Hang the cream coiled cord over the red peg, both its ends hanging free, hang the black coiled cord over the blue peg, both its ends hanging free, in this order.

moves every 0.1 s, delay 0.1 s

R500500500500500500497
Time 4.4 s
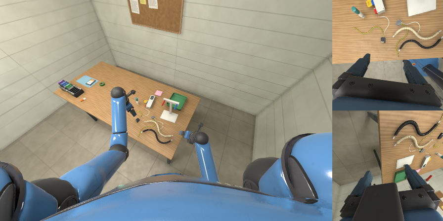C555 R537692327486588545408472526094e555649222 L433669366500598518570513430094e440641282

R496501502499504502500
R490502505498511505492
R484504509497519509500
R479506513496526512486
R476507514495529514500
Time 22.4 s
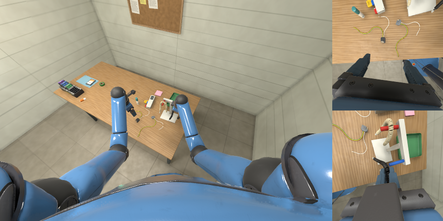C555 R519681382492592539540467585013e543645283 L433669366500598518570513430094e440641282

R509505522
R507507518501500500500
R505508510
R502509503500500500517
R500506501
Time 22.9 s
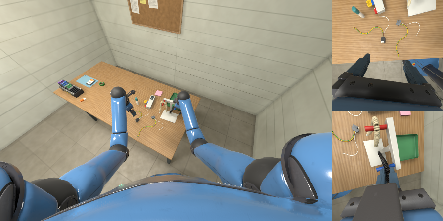C555 R522685390491591540540467586013e543642289 L433669366500598518570513430094e440641282

hold
R500500500
hold
hold
hold
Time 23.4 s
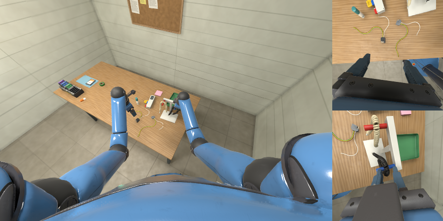C555 R522686390491591540540467586030e543642289 L433669366500598518570513430094e440641282

hold
R500498499
R500490498
R501480495500500500508
R499472487
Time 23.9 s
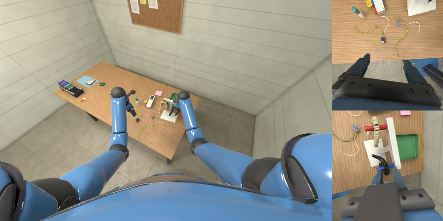C555 R522683390491591540540467586030e543642289 L433669366500598518570513430094e440641282

R496471479500500500525
R493481472
R490492466500500500520
R488498464
R489501466500500500518
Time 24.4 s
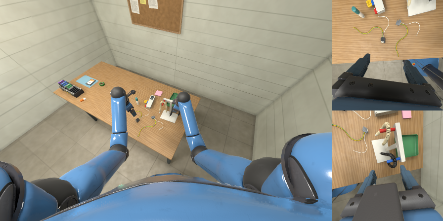C555 R518673374491591540540466585072e543647278 L433669366500598518570513430094e440641282

R489501468
R490501470499500500508
R493501477
R495500484
R497500492
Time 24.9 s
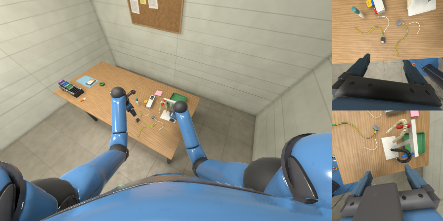C555 R514673360492591540540466585094e544650268 L433669366500598518570513430094e440641282

hold
R500500500
hold
hold
hold
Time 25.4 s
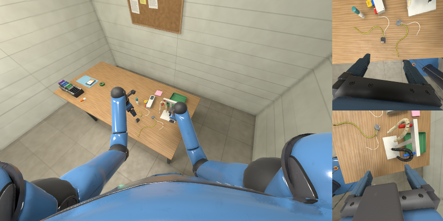C555 R513673359491591540540467585094e544650266 L433669366500598518570513430094e440641282

hold
hold
hold
hold
hold
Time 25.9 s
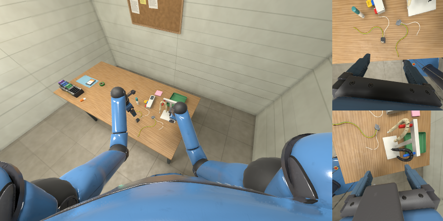C555 R513673359491591540540467585094e544650266 L433669366500598518570513430094e440641282

hold
hold
hold
hold
hold
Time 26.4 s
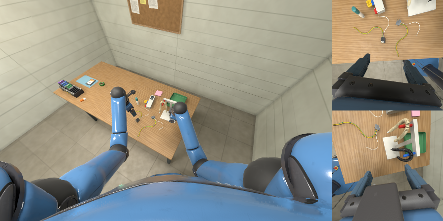C555 R513673359491591540540467585094e544650266 L433669366500598518570513430094e440641282

hold
hold
hold
hold
hold
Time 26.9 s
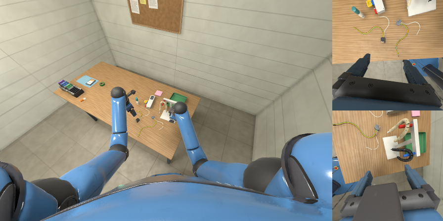C555 R513673359491591540540467585094e544650266 L433669366500598518570513430094e440641282

done
